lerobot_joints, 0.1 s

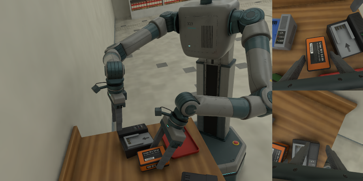R joints 80 16 -73 70 66 -97 -100, 764 -106 114, 16 -8 -98, -50 -87 -1, 62. L joints 53 24 -46 86 -128 78 2, 774 111 38, 40 -34 -85, -64 -77 0, 92. Torso joints 733. Camera 1195 489 684, -61 -61 -50, -63 76 -16
{"right_j1.pos": 79.8, "right_j2.pos": 16.0, "right_j3.pos": -72.9, "right_j4.pos": 70.2, "right_j5.pos": 65.6, "right_j6.pos": -97.3, "right_j7.pos": -99.9, "right_grip.pos": 48, "left_j1.pos": 53.5, "left_j2.pos": 24.2, "left_j3.pos": -46.3, "left_j4.pos": 85.7, "left_j5.pos": -128.3, "left_j6.pos": 77.7, "left_j7.pos": 1.7, "left_grip.pos": 72, "t1.pos": 732.6}

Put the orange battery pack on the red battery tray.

{"right_j1.pos": 80.1, "right_j2.pos": 22.2, "right_j3.pos": -71.1, "right_j4.pos": 81.6, "right_j5.pos": 68.1, "right_j6.pos": -102.0, "right_j7.pos": -95.8, "right_grip.pos": 48, "left_j1.pos": 53.5, "left_j2.pos": 24.2, "left_j3.pos": -46.3, "left_j4.pos": 85.7, "left_j5.pos": -128.4, "left_j6.pos": 77.7, "left_j7.pos": 1.7, "left_grip.pos": 72, "t1.pos": 732.5}
